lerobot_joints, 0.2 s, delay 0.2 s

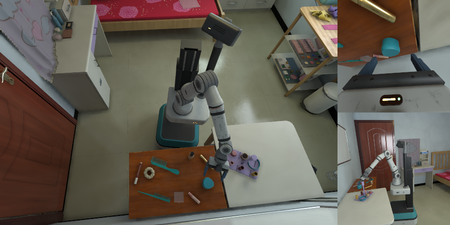R joints -30 17 115 -58 29 -92, 592 204 90, 62 -12 -77, 17 98 -1, 97. Torso joints 311. Base. Camera 739 -78 1194, -44 -2 -90, -9 100 2
{"j1.pos": -30.4, "j2.pos": 17.1, "j3.pos": 114.8, "j4.pos": -58.4, "j5.pos": 29.1, "j6.pos": -92.1, "grip.pos": 88, "t1.pos": 310.7, "forward.pos": 0.0, "left.pos": 0.0, "turn_left.pos": 0.0}

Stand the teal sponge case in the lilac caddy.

{"j1.pos": -28.9, "j2.pos": 18.1, "j3.pos": 113.0, "j4.pos": -57.9, "j5.pos": 30.0, "j6.pos": -92.3, "grip.pos": 88, "t1.pos": 310.7, "forward.pos": 0.0, "left.pos": 0.0, "turn_left.pos": 0.0}
